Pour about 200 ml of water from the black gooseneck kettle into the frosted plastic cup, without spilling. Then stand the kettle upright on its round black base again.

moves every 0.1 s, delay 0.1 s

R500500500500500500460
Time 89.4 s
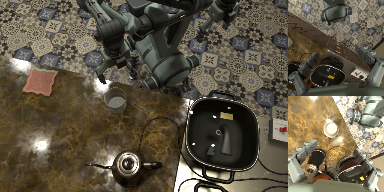C567 R479680348500600500586500551116e450659417 L571680394500600500586500551116e598649468

R502502497499500500460
R506504492497500500460e495506493
R513509485494500500500e492511486
R519515476491500499460e493511485
R524518469488501499460e496508486
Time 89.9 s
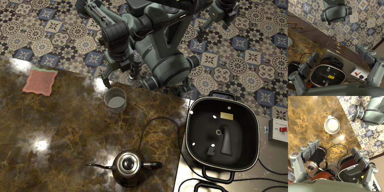C567 R483683342500600493586503551100e448661414 L571680394500600500586500551116e598649468

R526519466486501499460e495510484
R527520464485500498473
R527522463484500498500e496511485
R527521463483500499500e496512485
R526521464483500498500
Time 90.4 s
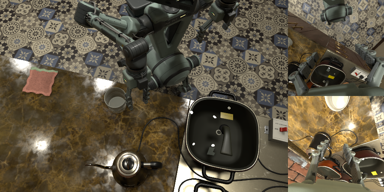C567 R496693325501595470587514548052e446666405 L571680394500600500586500551116e598649468

R524520465482501498500
R521520466482501499500
R519519468482500499500
R517518470482500498500
R515518472483500498500e497511488
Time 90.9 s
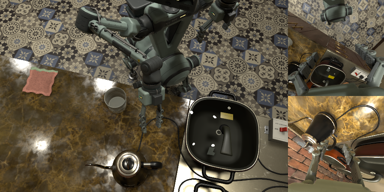C567 R510706304502578438587529539052e447669400 L571680394500600500586500551116e598649468

R513517473483500499500e497512486
R511516474482501499500
R509514478482501498500
R507513481485500498500
R504513483489500499500
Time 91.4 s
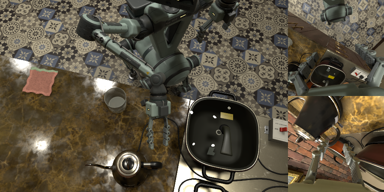C567 R517714290503554416589537527052e448672395 L571680394500600500586500551116e598649468

R503511485493500500500
R502509489
R501506494
R500502498
hold
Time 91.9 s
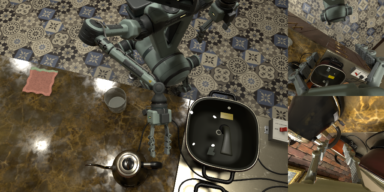C567 R518719284503547412589539524052e451674390 L571680393500600500586500551116e598649468

hold
R500501499
R500502496
R500504492
R500506486
R500509481
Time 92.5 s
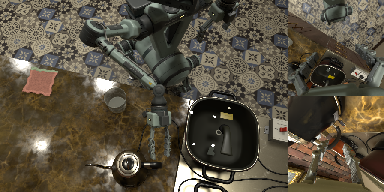C567 R518720282503547412589539524052e451675389 L571680394500600500586500551116e598649468

R501511478
R501511479
R501509483
R500507486e502509491
R500505491e498512491
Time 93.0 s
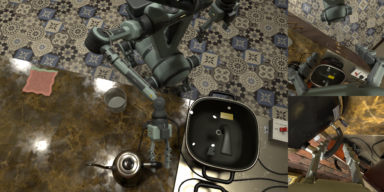C567 R518726271503547412589539524052e457677383 L571680394500600500586500551116e598649468

R500504494e496509495
hold
hold
hold
R500500500500500500460
R500500500500500500460
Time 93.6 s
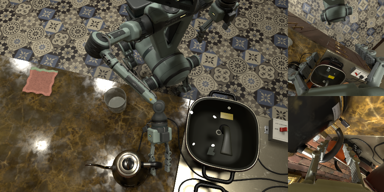C567 R518727269503547412589539524052e456681380 L571680394500600500586500551116e598649468

R500500500500500500460
hold
R500500500500500500460
R502499500500499500467
hold
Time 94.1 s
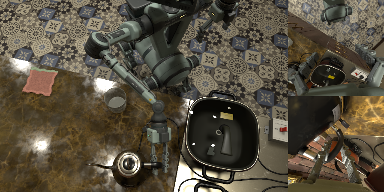C567 R518727268504547412590538524030e456681380 L571680393500600500586500551116e598649468

hold
R500496501
R500493501
R500487501
R500479501
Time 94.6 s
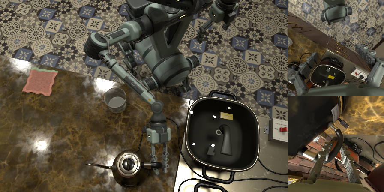C567 R518727268505547412590535524028e455682380 L571681393500600500586500551116e598649468

R501474502
R501470503499500507500
R501475503499500508500
R500483503
R500491502
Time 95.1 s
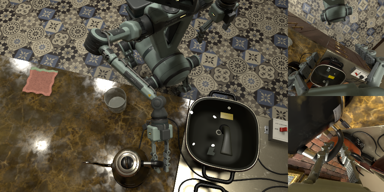C567 R518716269504547412589537524030e456678383 L571680393500600500586500551116e598649468

R500494501
hold
R500496502500500506500
hold
hold
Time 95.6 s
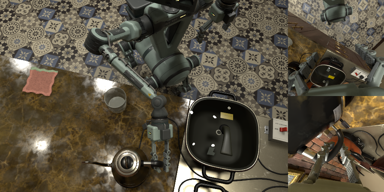C567 R518715268504547412589538524029e456678383 L571681393500600500586500551116e598649468

R502495506499501505500
R504493511499503504500
R506491517499505502500e500499501
R508490524498508501500e498501500
R510489531498511499500
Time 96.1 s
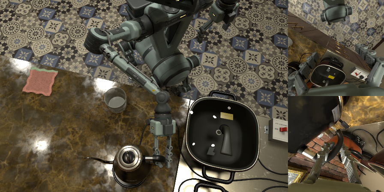C567 R520713272501546411591536520029e456677383 L571681393500600500586500551116e598649468

R513487537497512498500e507493502
R514487541497513498500
R513490541498514497500e513493499
R512491542498514497500e513496497
R510494541499514497500e514496496
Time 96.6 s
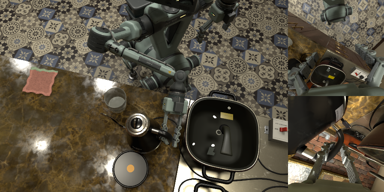C567 R527708294484541410597523493030e459676383 L571681393500600500586500551116e598649468

R509495535499511498500
R507497529500509500500e512495497
R504498521501506501500
R502500513502504502500
R500499506502502503500e501503497
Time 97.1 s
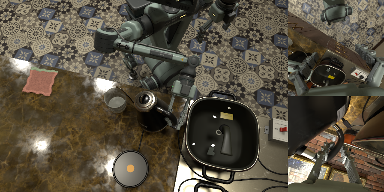C567 R531707309472539412596514475030e465674381 L571681393500600500586500551116e598649468

R500498503e499504497
Re499500500
hold
hold
R500496501502500503500
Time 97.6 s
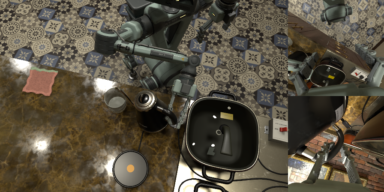C567 R531707310471539413596514475030e465676380 L571680393500600500586500551116e598650468

R499495500501500502500
R497492500499500501500
R496490500497499500500
R495488499497499499500
R494487498497499499500
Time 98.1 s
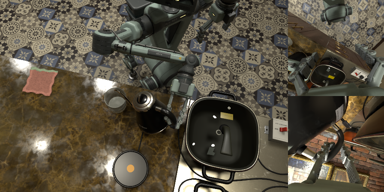C567 R530705309474536410597507475030e463676381 L571681393500600500586500551116e598650468

R495487498497499499500
R496490499498499499500
R497493499500500500500
R499494500501500502500
hold
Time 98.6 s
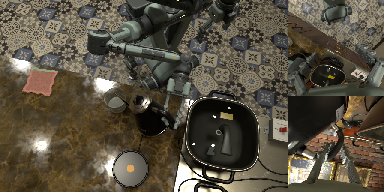C567 R527701307478532408597498476030e458678382 L571681393500600500586500551116e598650468

R500496502
hold
R500497502502500502500
hold
hold
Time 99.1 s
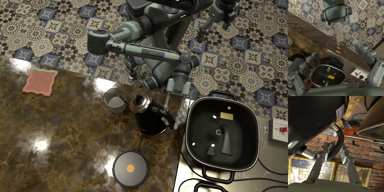C567 R527700307478532408597497476030e457678382 L571681393500600500586500551116e598650468

R500496502501500503500
R499495502500500501500
R498493503499501499500
R497491503498501497500
R496488504497501496500
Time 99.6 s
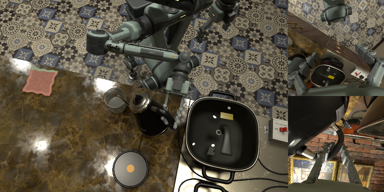C567 R526699307479530407597492476030e456679382 L571681393500600500586500551116e598650468

R494485506496501496500
R493483507497501495500
R492481507497500495500
R491479507496500494500
R490479507496500494500
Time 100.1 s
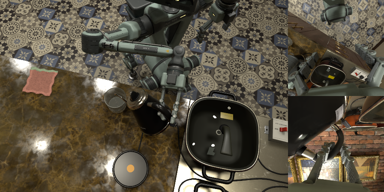C567 R523692310482525405594477476029e451681384 L571681393500600500586500551116e598650468

R491480507497500496500
R493482506497500497500
R495486505498501498500
R497491504500501499500
R499495502500500501500
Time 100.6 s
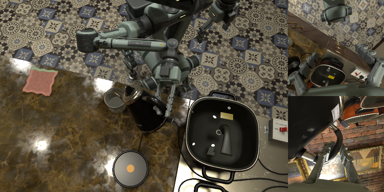C567 R518684313484519403591464478025e445683387 L571681393500600500586500551116e598650468

hold
hold
R501497502501500502500
hold
R500497502
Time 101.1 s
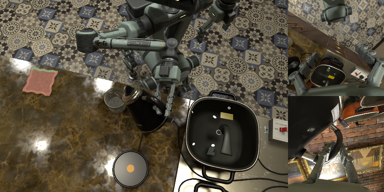C567 R518683313485518403590463479025e445683387 L571681393500600500586500551116e598650468

hold
hold
hold
hold
hold
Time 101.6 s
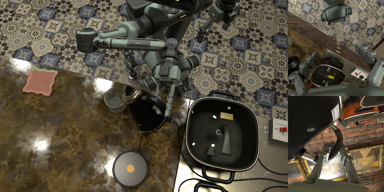C567 R518683313485518403590463479025e445683387 L571681393500600500586500551116e598650468

hold
hold
hold
hold
hold
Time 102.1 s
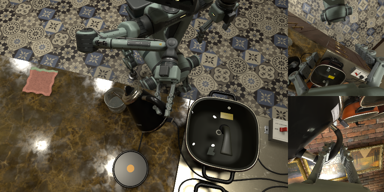C567 R518683313485518403590463479025e445683387 L571681393500600500586500551116e598650468

hold
hold
hold
hold
hold
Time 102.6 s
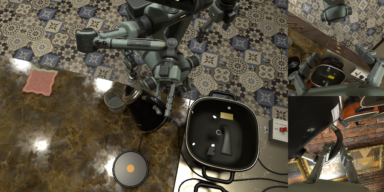C567 R518683313485518403590463479025e445683387 L571681393500600500586500551116e598650468

hold
hold
hold
hold
hold
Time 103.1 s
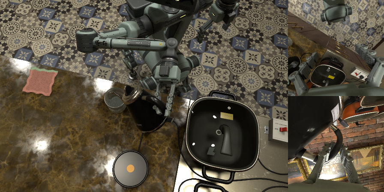C567 R518683313485518403590463479025e445683387 L571681393500600500586500551116e598650468

hold
hold
hold
hold
hold
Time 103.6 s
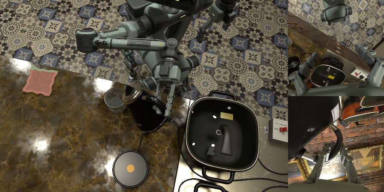C567 R518683313485518403590463479025e445683387 L571681393500600500586500551116e598650468

hold
hold
hold
hold
hold
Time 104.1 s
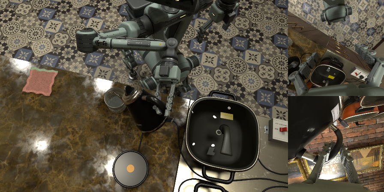C567 R518683313485518403590463479025e445683387 L571681393500600500586500551116e598650468

hold
hold
hold
hold
hold
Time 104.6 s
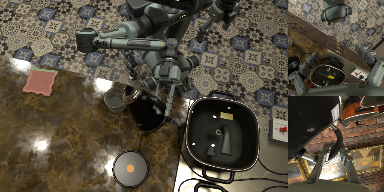C567 R518683313485518403590463479025e445683387 L571681393500600500586500551116e598650468

hold
hold
hold
hold
hold
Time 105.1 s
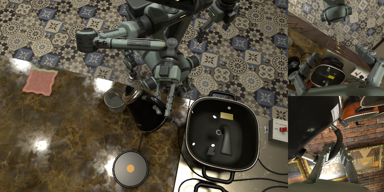C567 R518683313485518403590463479025e445683387 L571681393500600500586500551116e598650468

hold
hold
hold
hold
hold
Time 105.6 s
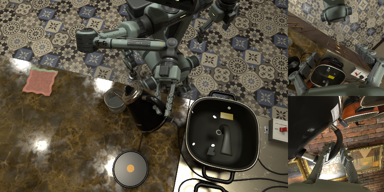C567 R518683313485518403590463479025e445683387 L571681393500600500586500551116e598650468

hold
hold
hold
hold
hold
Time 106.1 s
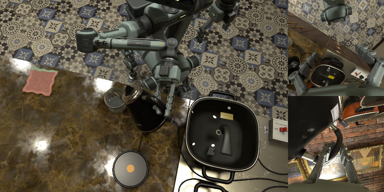C567 R518683313485518403590463479025e445683387 L571681393500600500586500551116e598650468

hold
hold
hold
hold
hold
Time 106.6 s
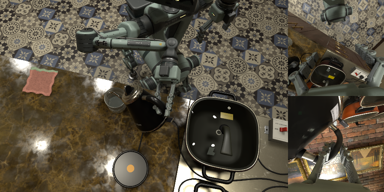C567 R518683313485518403590463479025e445683387 L571681393500600500586500551116e598650468

hold
hold
hold
hold
hold
